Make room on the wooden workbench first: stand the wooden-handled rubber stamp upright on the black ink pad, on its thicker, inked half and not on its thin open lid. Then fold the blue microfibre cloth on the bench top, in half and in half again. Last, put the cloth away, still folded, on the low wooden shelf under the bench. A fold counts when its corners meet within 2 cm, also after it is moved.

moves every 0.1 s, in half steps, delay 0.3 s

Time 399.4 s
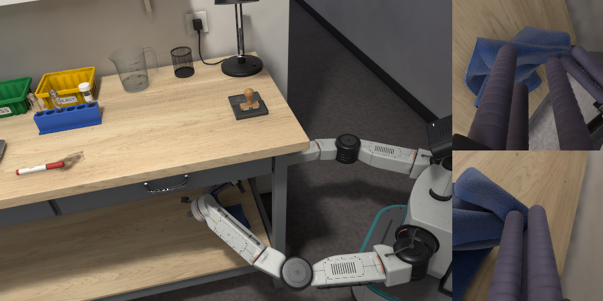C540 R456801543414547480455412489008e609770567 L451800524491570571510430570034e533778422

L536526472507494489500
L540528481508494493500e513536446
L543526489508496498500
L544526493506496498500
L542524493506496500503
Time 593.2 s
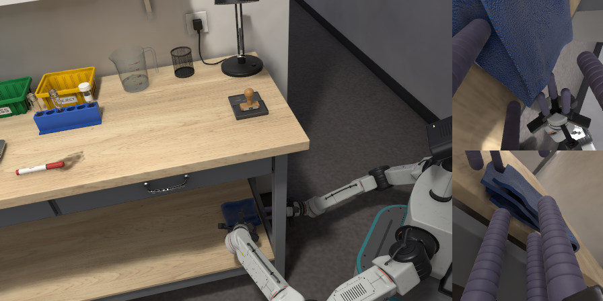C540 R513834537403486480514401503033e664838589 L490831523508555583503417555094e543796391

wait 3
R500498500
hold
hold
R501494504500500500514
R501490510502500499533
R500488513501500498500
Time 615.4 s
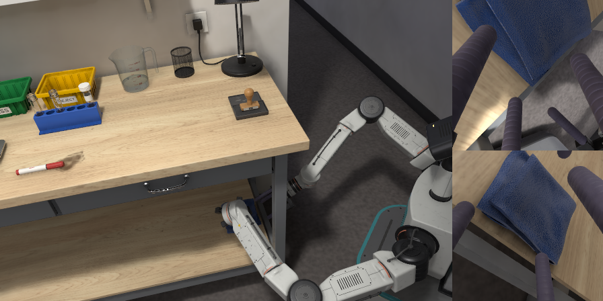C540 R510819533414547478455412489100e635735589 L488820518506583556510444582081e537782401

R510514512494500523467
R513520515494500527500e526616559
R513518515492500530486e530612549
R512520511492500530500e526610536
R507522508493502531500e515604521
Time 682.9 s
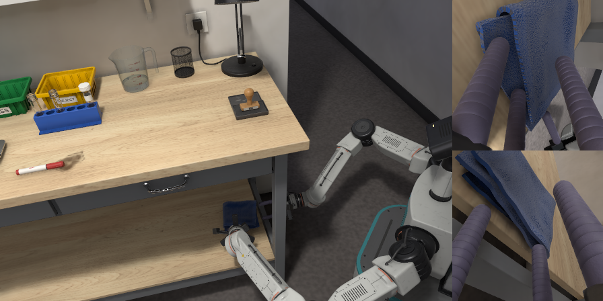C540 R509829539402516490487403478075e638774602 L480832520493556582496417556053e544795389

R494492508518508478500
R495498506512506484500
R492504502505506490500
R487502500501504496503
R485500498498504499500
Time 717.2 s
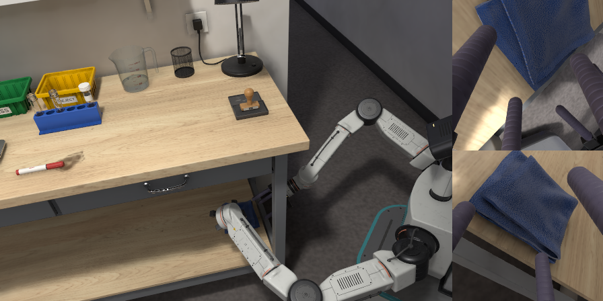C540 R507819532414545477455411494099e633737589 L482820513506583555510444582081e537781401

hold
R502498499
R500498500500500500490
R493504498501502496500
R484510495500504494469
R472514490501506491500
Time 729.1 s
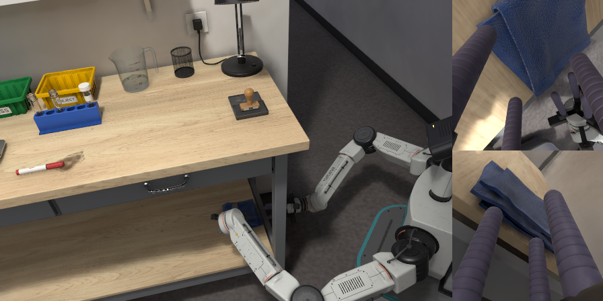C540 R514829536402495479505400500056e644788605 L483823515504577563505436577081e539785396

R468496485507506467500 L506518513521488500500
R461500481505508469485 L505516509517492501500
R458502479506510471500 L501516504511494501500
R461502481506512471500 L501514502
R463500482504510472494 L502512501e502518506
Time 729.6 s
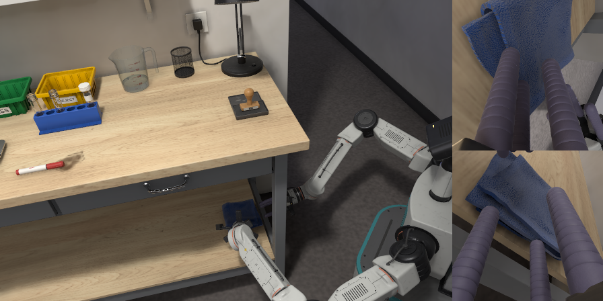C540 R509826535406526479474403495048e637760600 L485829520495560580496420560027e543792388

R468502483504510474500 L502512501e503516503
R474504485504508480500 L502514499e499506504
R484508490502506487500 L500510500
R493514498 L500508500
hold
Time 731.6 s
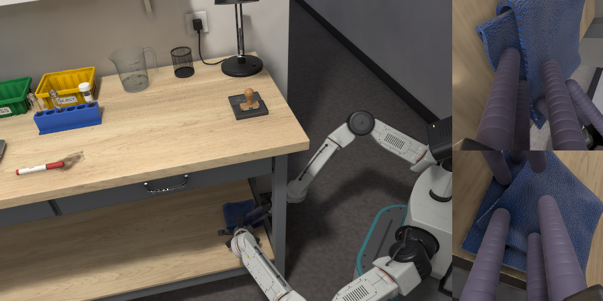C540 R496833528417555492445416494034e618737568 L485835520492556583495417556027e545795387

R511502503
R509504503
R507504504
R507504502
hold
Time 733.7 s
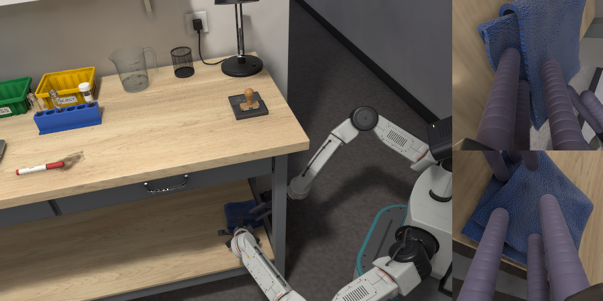C540 R500828529417555491446416493046e621732569 L485835520492556583495417556027e545795387

R535470506499488509517
R529476506498490507500
R520482502497492505500
R511490501
R504496501
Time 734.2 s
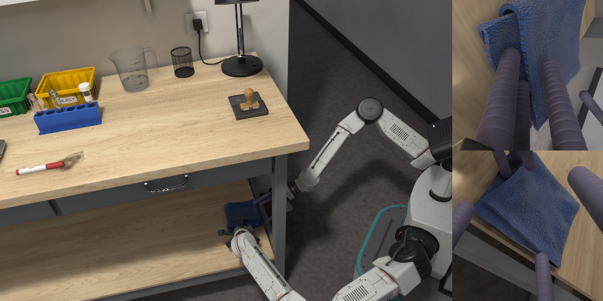C540 R509821531414548481453412489100e631734584 L485835520492556583495417556027e545795387

hold
hold
R501502504499500504496
R504506505499500509483
R505512511496498516500
R505514517494500523467
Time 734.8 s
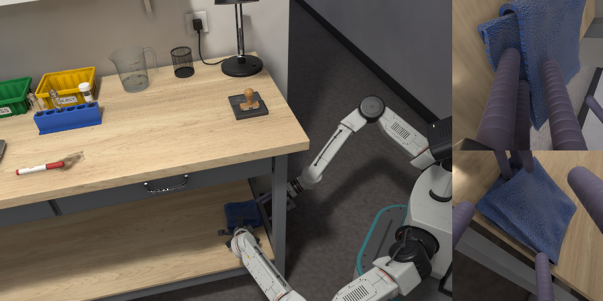C540 R511819531414547478455412489100e635735588 L485835520492556583495417556027e545795387

R508518520494500527500
R508518520492500530487e527614548
R508520519492500530500e523606533
R507518508493502531500e517608522
R505518503492504534488e514616510
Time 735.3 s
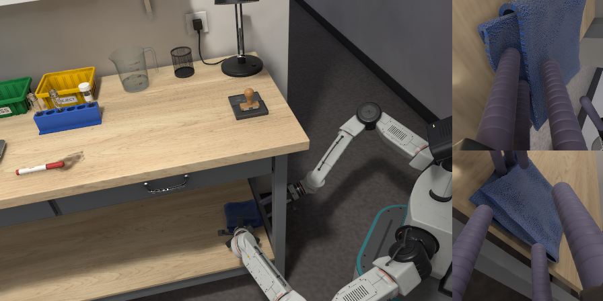C540 R512823534408532477469405492066e640755601 L485835520492556583495417556027e545795387

R504520499492504534500e511616501
R503520497493504533492
R503518495493504531500
R503512495493504525500
R503508495495502516497
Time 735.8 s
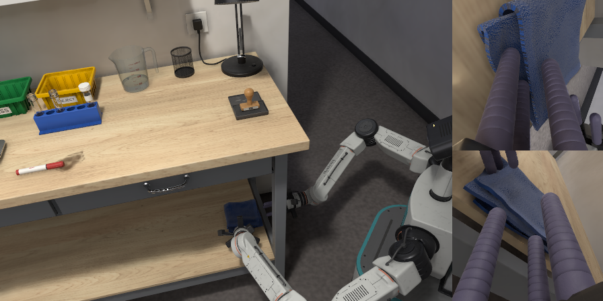C540 R514828537403503478497400499041e644783606 L485835520492556583495417556027e545795387

R501502498499500511500
hold
R502500499
hold
hold
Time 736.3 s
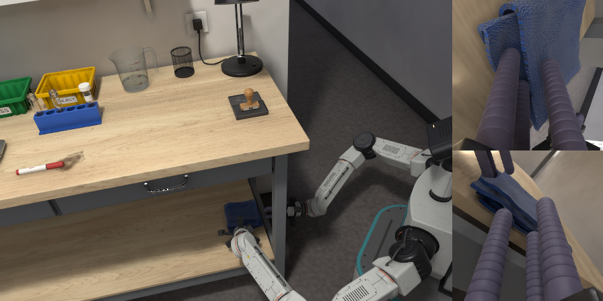C540 R514832536403483480517401503030e644798603 L485835520492556583495417556027e545795387

L502496499
L502490499500500500505
L502482501500502500500
L505476503500502500534
L516476504499506502500
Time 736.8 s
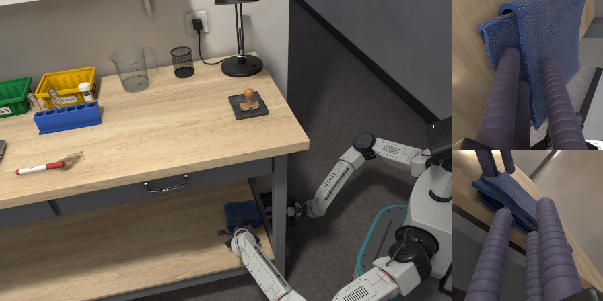C540 R514832536404482480517402503030e644798603 L485834520492556583495417556027e545795386

R500498500500500500503 L522482504499510504523
R500498500501502498500 L518492503501508502500
R498496499506502494504 L513504502501506502500
R496496499512502486500 L507510502
R493496498517504480505 L502510501
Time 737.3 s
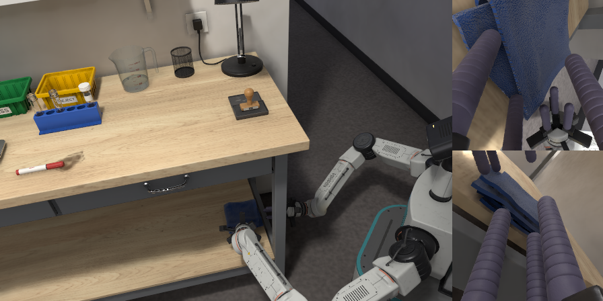C540 R514832536403483481517401503033e644798603 L488830521496556583499417556071e545794386

R493494496520504477500 L502510499
R493494496523504474506 L502510499
R493494498525504473500
R493496498525504473505
R493498498525504472500
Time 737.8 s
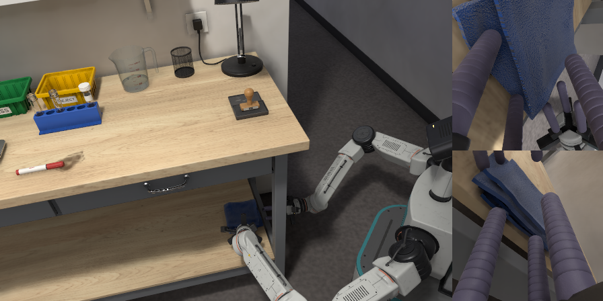C540 R512831535402501482501401488046e642788604 L489833521497556583501417556071e545795386

R496496499523504472506e469400466
R494496502523504472500
R494496500523504474500
R496496499519504480500
R498500501512504486500
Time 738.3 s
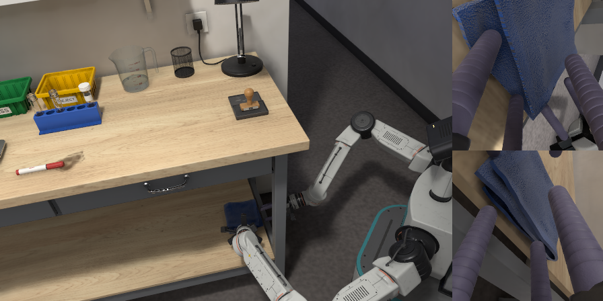C540 R511831535405529489476409466058e634763598 L489833521497555583501417555071e545795386

R494502502506502492500
R489500499501502496503
R488500495
R486496496500500500500
R487496498
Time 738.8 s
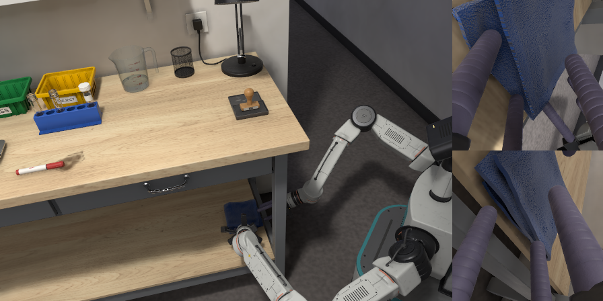C540 R509831535410543496463418456058e628745587 L489833521497555583501417555071e545795386

R489496497
R491492499
R494488500
R498486499
R498488499
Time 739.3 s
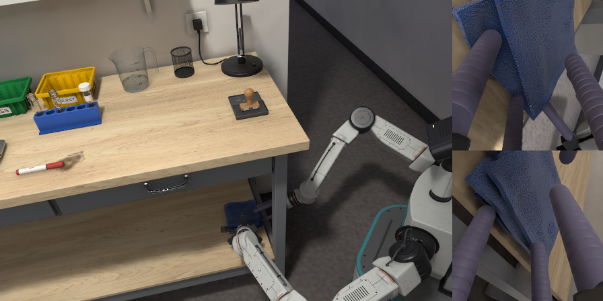C540 R505830534410543496463418456061e626745584 L489833521497555583501417555071e545795386

R498488501
R498490501
hold
R500496500
hold
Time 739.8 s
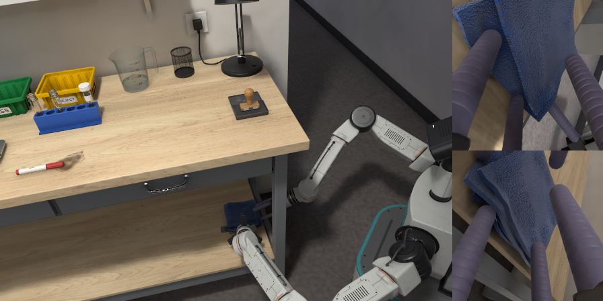C540 R504828533410543496463418456061e626743584 L489833521497555583501417555071e545795386

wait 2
R502496501
R504492501e502504506
R504490501
hold
R502494499
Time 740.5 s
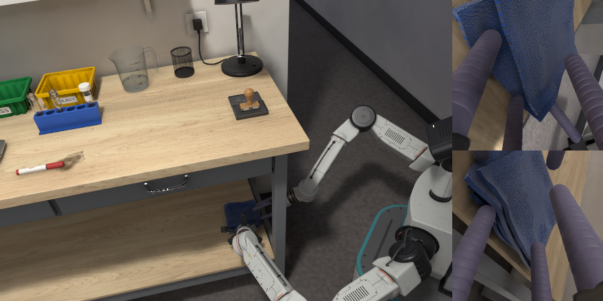C540 R504827533410543496463418456061e626743583 L489833521497555583501417555071e545795386

hold
hold
hold
R499500498
R499502496
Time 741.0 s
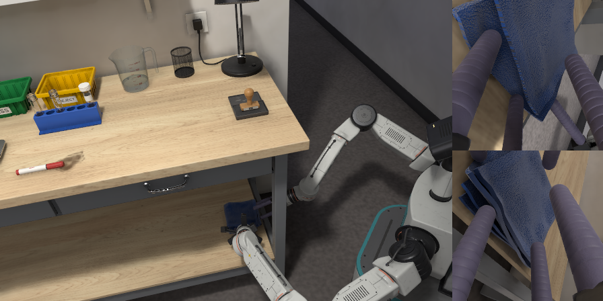C540 R504826534410543496463418456061e627742584 L489833521497555583501417555071e545795386

R499504496
R499506496
R499506498
R500506500
R502508499
R502508499
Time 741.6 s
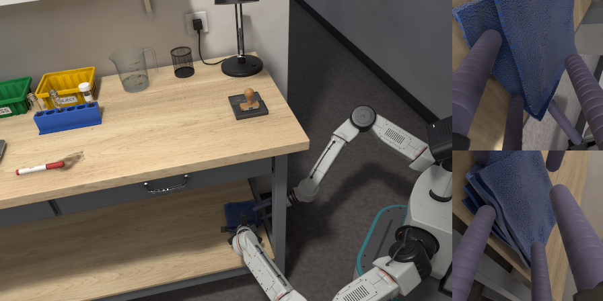C540 R504827533410543496463418456061e626743584 L489833521497555583501417555071e545795386

R502508499
R500508500
R500506500
R500504500
hold
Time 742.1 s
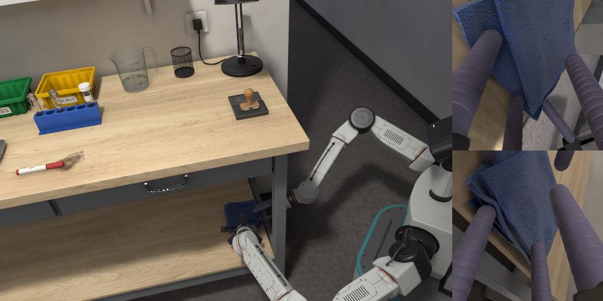C540 R504830533410543496463418456061e625745584 L489833521497555583501417555071e545795386

hold
R501504498
hold
R501504496
R500504494
R501504491
R501504491
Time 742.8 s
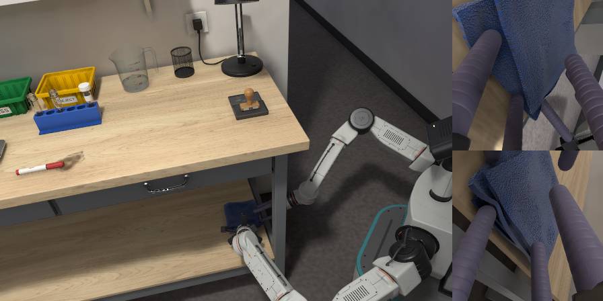C540 R504830532410543496463418456061e625746584 L489833521497555583501417555071e545795386

R501504491
R501504491
R501504491
R502504493
hold
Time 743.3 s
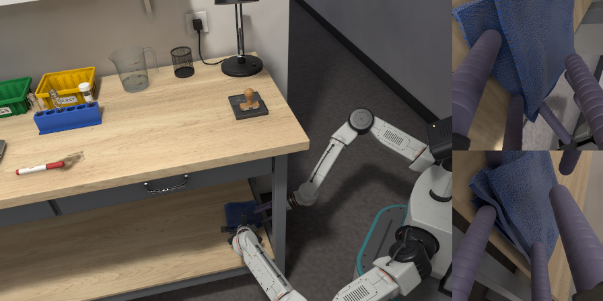C540 R504830531410543496463418456061e624746583 L489833521497555583501417555071e545795386

hold
R500500500498502499512
R497498505496504499524
R497494509496506499500
R500502508494506495518
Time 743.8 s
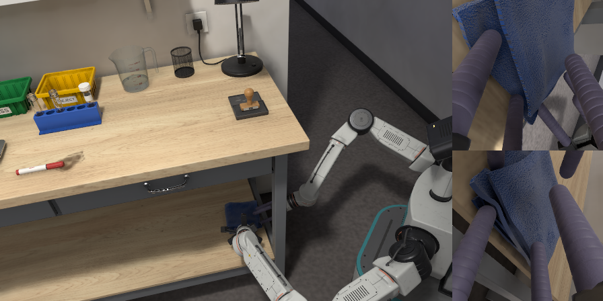C540 R504830530410543497463418456061e624746583 L489833521497555583501417555071e545795386

R499502509493506496500
R502508506493504496500
R502506508493504496500
R500508506491502497500
R500508506489502497500
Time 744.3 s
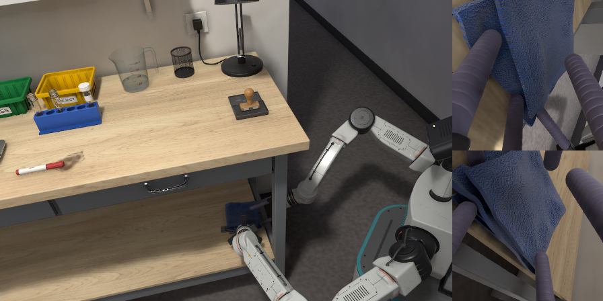C540 R503828533410544499460416464096e625745583 L489833521497555583501417555071e545795386

R502510506487500498497
R501512504484500496500
R501512504482500497500
R501510504484500496500
R501510504484500496500
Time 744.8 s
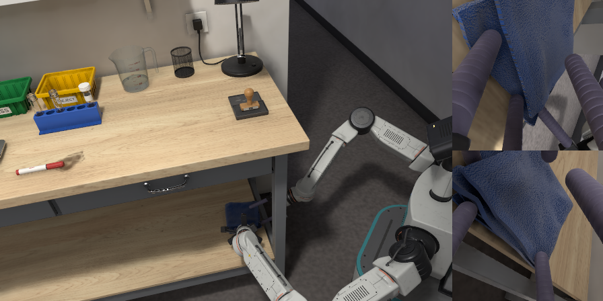C540 R503829534411545495457413475093e626748587 L489833521497555583501417555071e545795386

R501510502487498498500
R502508499491498499500
R502508499496500499500
R502508499
hold
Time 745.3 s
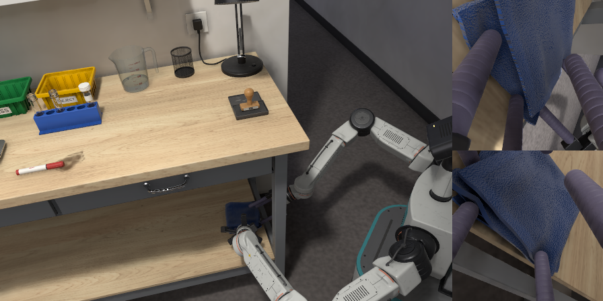C540 R502831535412546488455411487093e629754592 L489833521497555583501417556071e545795386

hold
R502506499497500497506
R500506500497500497511
R498504501
R499506502498502499506
R499506502
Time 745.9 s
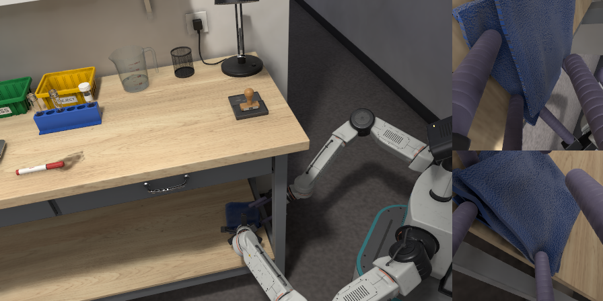C540 R502830535412546487455411488102e629754592 L489833521497555583501417555071e545795386

R499506502498500499506
R499504502
R499506502
R499506502
hold
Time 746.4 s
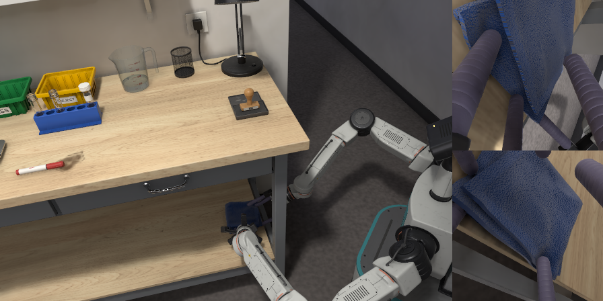C540 R502830535412546488455411488114e629753592 L489833521497555583501417555071e545795386

hold
R501504502493502498500
R501502504489500497500
R501500504
R505500503494498500494
R507498502500494500500
R511496501509490501492
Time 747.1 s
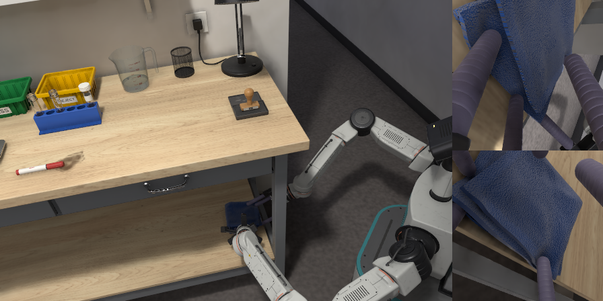C540 R502829535412547487454411491114e629753592 L489833521497555583501417555071e545795386

R515492500513490502500
R515492502513494502500
R516490504511494503500
R518488503509494503497
R518484497
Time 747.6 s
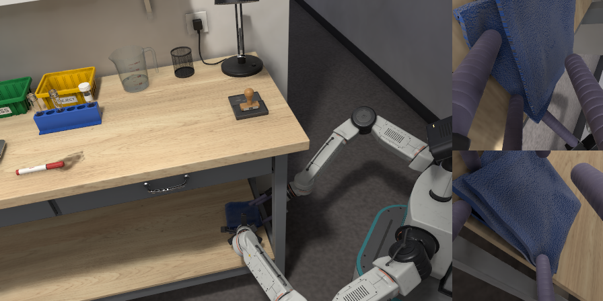C540 R504828536413546484456412484106e631752593 L489833521497555583501417555071e545795386

R517478488496500499500
R518470482486500496500
R517466480481500493496
R514472483484502495500
R509482487489502497500
